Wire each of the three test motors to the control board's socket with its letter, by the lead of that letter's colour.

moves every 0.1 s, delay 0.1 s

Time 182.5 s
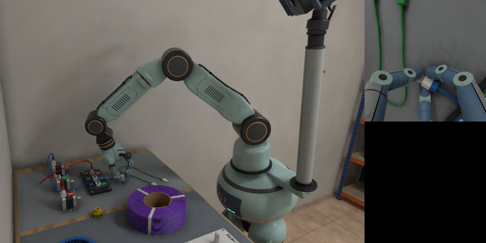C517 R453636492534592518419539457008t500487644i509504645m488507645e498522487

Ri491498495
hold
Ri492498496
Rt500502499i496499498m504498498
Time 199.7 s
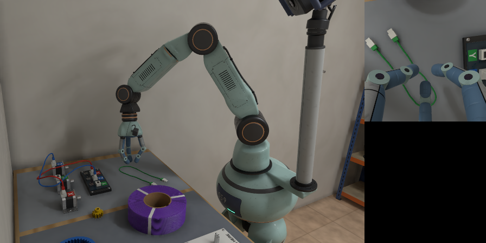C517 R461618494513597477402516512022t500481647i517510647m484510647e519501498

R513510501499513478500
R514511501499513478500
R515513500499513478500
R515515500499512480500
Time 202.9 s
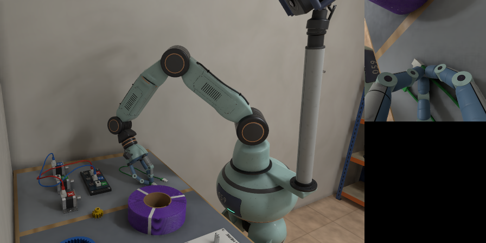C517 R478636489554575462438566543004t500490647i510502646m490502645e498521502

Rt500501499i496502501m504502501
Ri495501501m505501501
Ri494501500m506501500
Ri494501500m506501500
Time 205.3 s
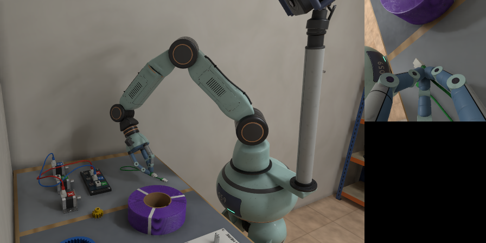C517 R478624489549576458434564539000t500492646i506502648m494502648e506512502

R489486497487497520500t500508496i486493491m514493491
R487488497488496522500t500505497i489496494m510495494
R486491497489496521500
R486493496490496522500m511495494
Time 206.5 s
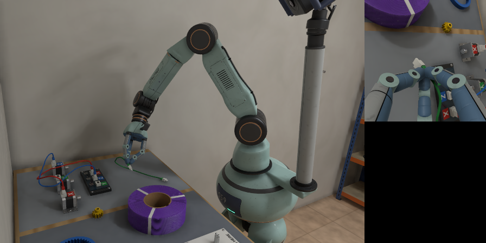C517 R460613483488575435401489506000t500492646i506502648m494502648e520500504

R485497495506493522500t500507497i488495493m512495493
R485497495507492522500t500506497i489495494m511495494
R484497494508492522500
R483498494510492522500
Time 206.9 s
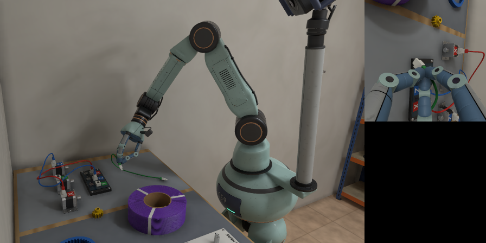C517 R453612481470572438410457493000t500492646i506502648m494502648e522498502

R482499494511492520500
R481501494512492520500
R479505493514491519500
R479510493514491516500
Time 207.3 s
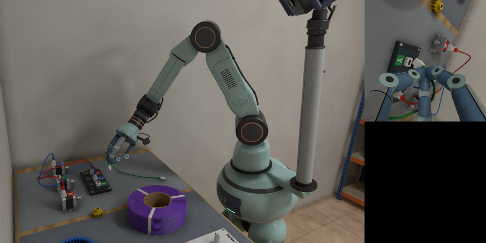C517 R444612479454569444432432472000t500492646i506502648m494502648e523498499

R484516495513493512500
R491518497510495508500
R496511499
hold
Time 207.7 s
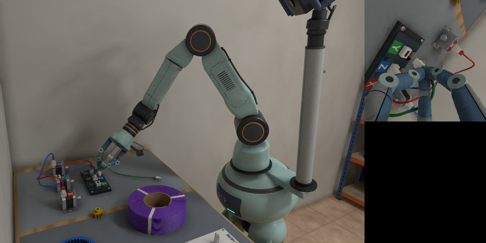C517 R437618477447570452449428452000t500492646i506502648m494502648e518502497

R500500500
hold
hold
hold
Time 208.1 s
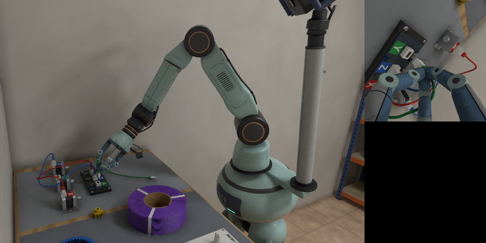C517 R436619477447570452450428451000t500492646i506502648m494502648e517502497

hold
hold
hold
hold
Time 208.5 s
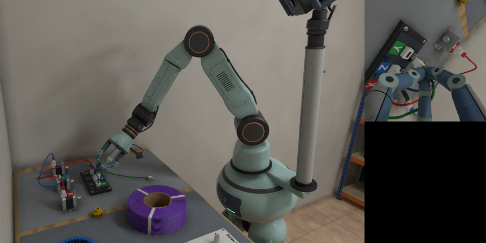C517 R436619476447570452450428451000t500492646i506502648m494502648e517502497

hold
hold
hold
hold
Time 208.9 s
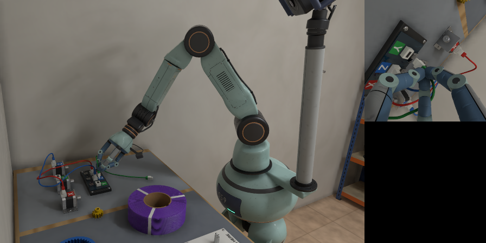C517 R436619476447570452450428451000t500492646i506502648m494502648e517502497

hold
R500505500500502501500
R500510500500504503500
R500511501499504503500
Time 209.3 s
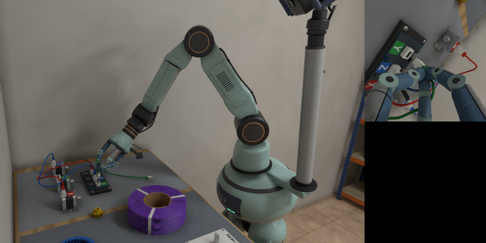C517 R436619477446569453450428452000t500492646i506502648m494502648e516503497

R500508501499503502500
R500504501500502501500
hold
hold
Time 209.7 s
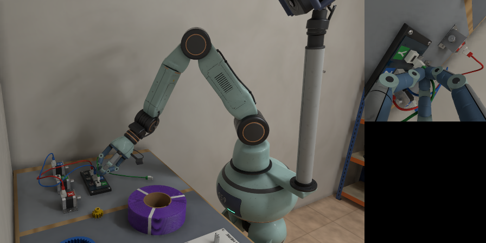C517 R436623477441567455450426455000t500492646i506502648m494502648e514504497

hold
hold
hold
hold
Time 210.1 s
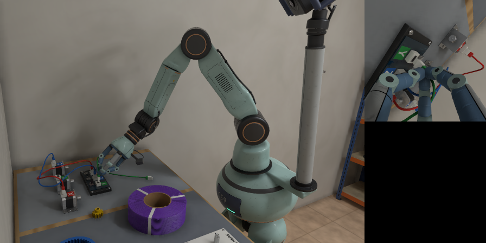C517 R436623477441567455450426455000t500492646i506502648m494502648e514504497

hold
hold
hold
hold
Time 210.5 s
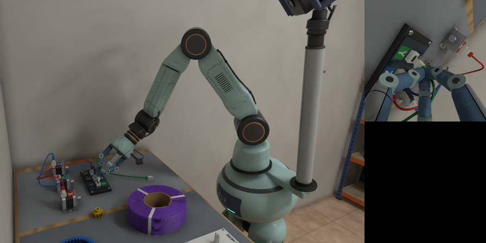C517 R436623477441567455450426455000t500492646i506502648m494502648e514504497

hold
hold
R501502499499500501500
R501503499499500503500
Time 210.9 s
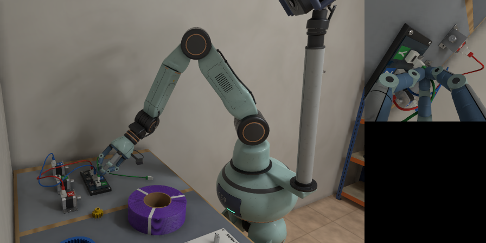C517 R436623477441567455450426455000t500492646i506502648m494502648e514504497

R500504500
R500504500
R500504500
R501505500
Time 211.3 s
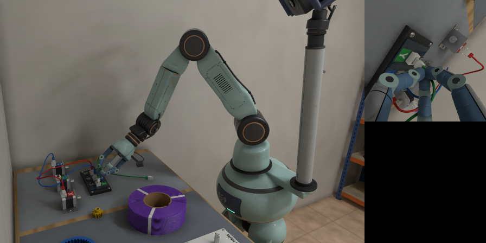C517 R436624477439565454452424455000t500492646i506503648m494502648e513506497

Rt500505498
R500504500m511494494
hold
hold
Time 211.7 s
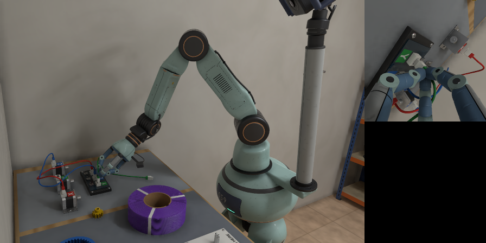C517 R436625477439565454453424455000t500493646i506504648m494504648e512506497

hold
R501505500
R502507501
R502509501
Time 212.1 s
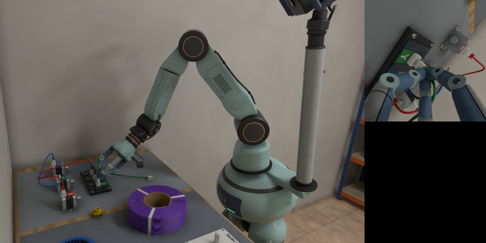C517 R436625477439565454453424455000t500493646i506504648m494504648e512506497

R501510501
R501511501
R501510500
R501509500
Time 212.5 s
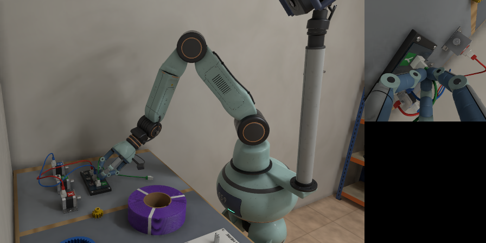C517 R437627477439564454453424456000t500494646i506506648m493506649e511507497

hold
hold
R500503500
R500499500
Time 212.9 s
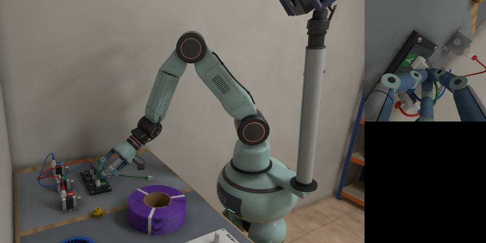C517 R437627477439564454453423456001t500495645i506508649m493508649e510508498

R500498500t500502499m512490492
R501499500t500504498i488490492m513491491
R501499500t500505497i487491492m514491491
Rt500506497i486491491
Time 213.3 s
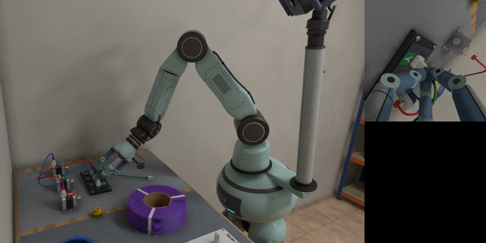C517 R437626477439565454453424455000t500494645i506505648m493504649e511507497

Rt500503498i490493494m511493493
hold
hold
R500501500t500500499i495496495m506497495
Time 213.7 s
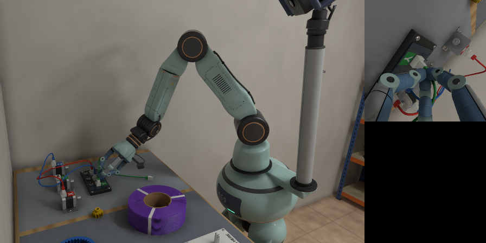C517 R437626477439565454452424455000t500493645i506504648m493504649e512507497

Rt500493501i504502498m497502498
Rt500488501i510505498m491505498
R501501500i511505500m490506499
Ri508504501
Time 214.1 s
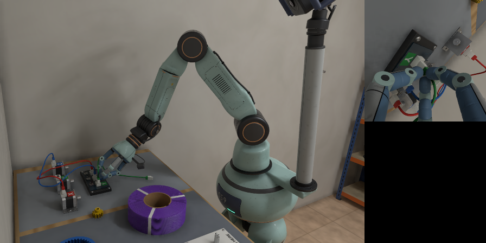C517 R437627477440565454452424455010t500485646i510506646m489506646e511507497

R500500500m496503500
R501498501
R503496503
R506492505
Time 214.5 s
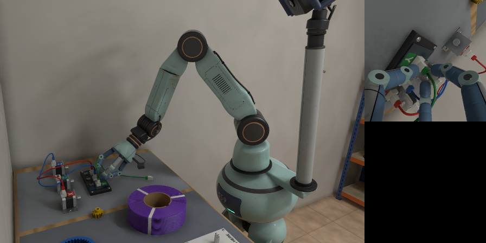C517 R438626478440565454452424455021t500481646i516509647m484509646e511507497

R509489507
R512484509
R513480510
R511479508
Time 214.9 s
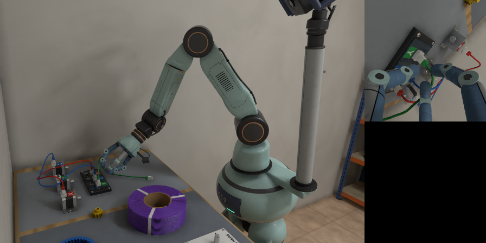C517 R442620481439565454452424455021t500481646i516509647m484510646e516503498

R508482505
R504489503
hold
R500500500
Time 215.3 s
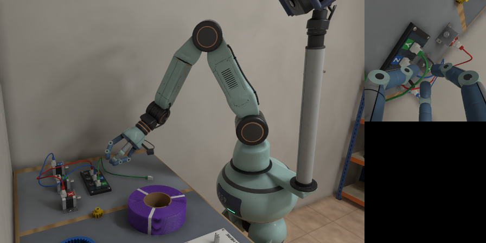C517 R445614483439565454452424455022t500481646i516509647m484510646e524497499

hold
R501500500
R507498504502502495500
R514496508504504490500
R517497509506505486500
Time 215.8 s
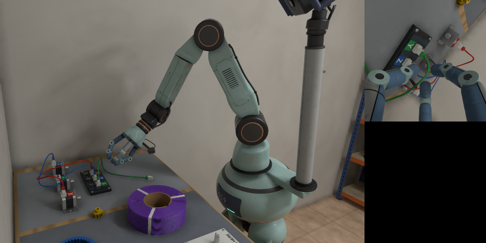C517 R446614484441567456450426455022t500481646i516509647m484510646e525497498

R516501509507506485500
R512503508507506486500
R510503506506505487500
R509502505505505488500
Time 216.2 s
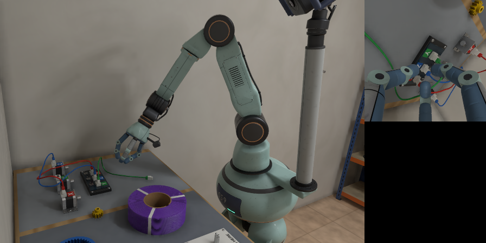C517 R453614488454583468431444454022t500481646i516509647m484510646e533493496

R508502504505505489500
R508503504505504489500
R507504504505505489500
R508504505505505489500
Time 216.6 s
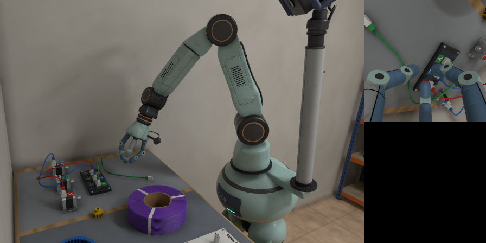C517 R457615490467592477420460455022t500481646i516509647m484510646e535492495

R509504505505505488500
R510505506506506485500
R511507506508507483500
R512508507509508481500
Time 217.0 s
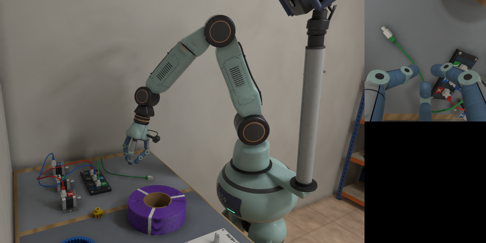C517 R462617493484598487411480460022t500481646i516509647m484510646e533493495

R513510509509509479500
R514512509510509479500
R515515509510508480500
R513517507508507483500
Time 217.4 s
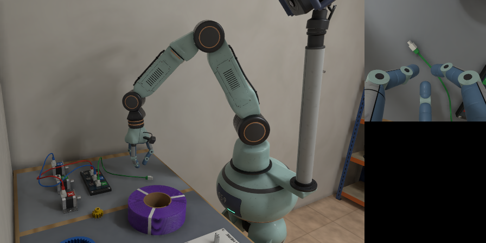C517 R467621496510600499405509469022t500481646i516509647m484510646e524498493

R509516505505505487500
R504510502503503493500
R502504501
hold
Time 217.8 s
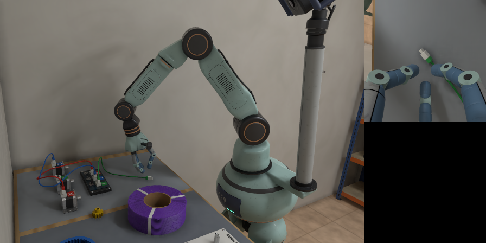C517 R472627499529595507407530479022t500481646i516509647m484510646e515504493

hold
R502507500499499502500
R504515500499499503500
R504516500499499503500
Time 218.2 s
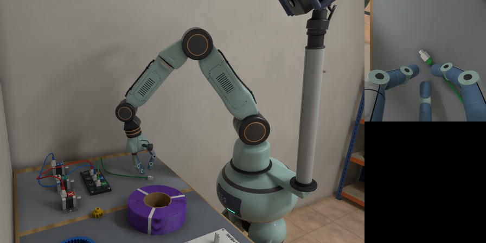C517 R473630499527596506407528478022t500481646i516509647m484510646e515504493

R502514500499500503500
R501510500500500502500
R501507500
R501503500500500501500
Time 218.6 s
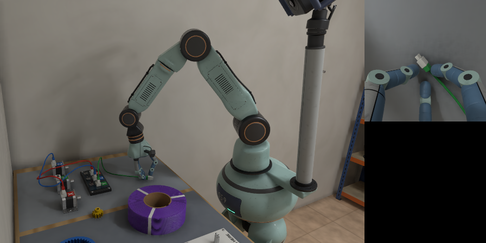C517 R474635499524597506406525477022t500481646i516509647m484510646e513506493

hold
R500499498500500498500i501501500
R499499495501500496500
R498499495501503495500
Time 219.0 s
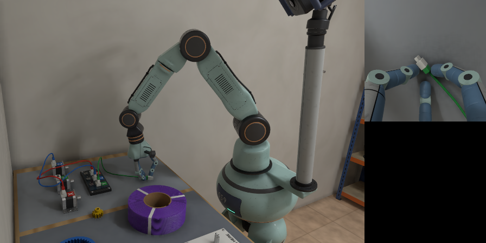C517 R474635498524597506406525477022t500481646i516509647m484510646e513506493

R498498496501506494500
R499499496501509494500
R499500495501510495500
R499501495500511495500
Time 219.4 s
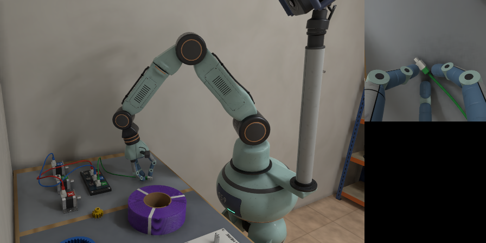C517 R473635496533594505407534487022t500481646i517510647m484510646e510509492

R499502496500512495500
R499502497500512498500
R500502498500511501500
R500501499
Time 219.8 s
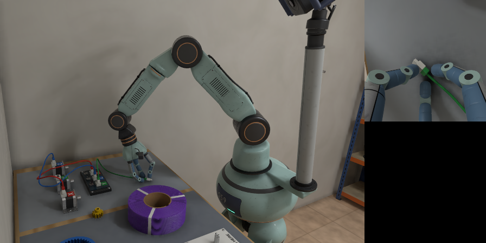C517 R473635494538592499408538503022t500481646i516509646m484510646e507512493

R500501499500502501500
hold
Rm500500501
hold
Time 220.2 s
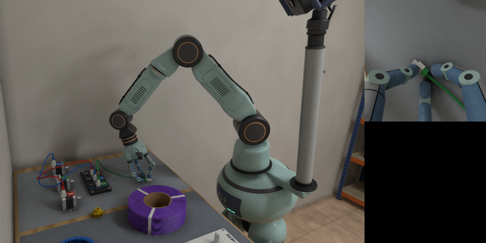C517 R473635494537593497407537507022t500481646i516509646m483509646e507511493

R500501500500501499500t500503501i497499501m503499501
R498501500499504495500t500507497i491495496m509495496
R497502500498506490500t500518491i478487486m522488486
R496502501498508488500t500526485i470483477m530483477
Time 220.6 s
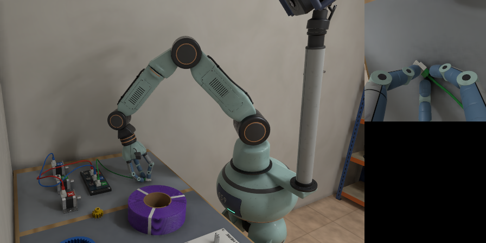C517 R473635494539592496409540509017t500483647i514508646m486508646e506512494

R496502501498508489500t500516491i481490487m519490487
R497501500499505494500t500503499i492497496m509497496
R499500500t500491505i509505506m493505505
Rt500491505
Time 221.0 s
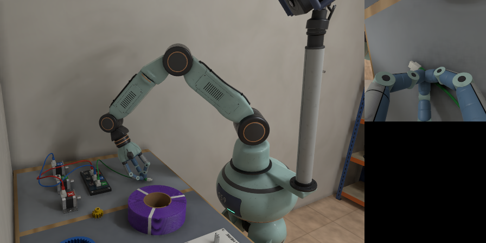C517 R472636494551585489417553517000t500493642i505503642m493503642e500519496

hold
Rm497503502
hold
Ri503502501m499502501
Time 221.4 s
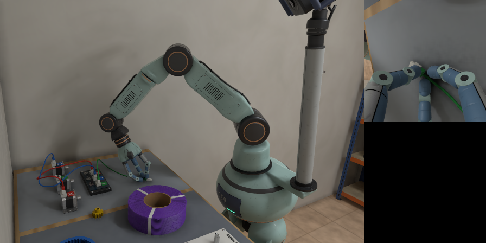C517 R472636494551585489417552517012t500485646i512506646m488506646e500519496

R500501500t500505500i497499501m503499501
R500502501
R501504501t500505500m503499501
R501505500t500505500i495498500m505499500
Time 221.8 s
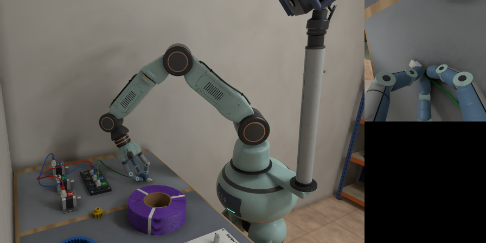C517 R471636494551585489416552517007t500489647i510504647m489505646e500519496

R501506500t500505500i495499500m504499500
Rt500505500m504500501
Rt500506499i495499500m505499500
Rt500507499i495498500m506499500
R502506500500500500500t500508498i494498499m506498499
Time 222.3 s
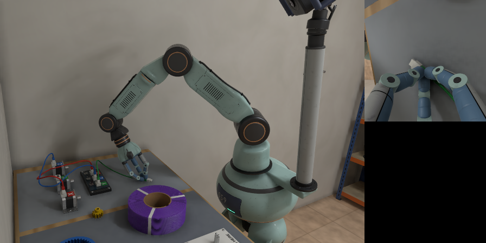C517 R471636494552585489417553517001t500490649i507502648m492502648e499520496

Rt500509498i493498499m507498499
Rt500510495i491496495m509497495
R503503500t500512494i488495493m512495493
R503499500t500513494m512495493
R502495500
R501491500
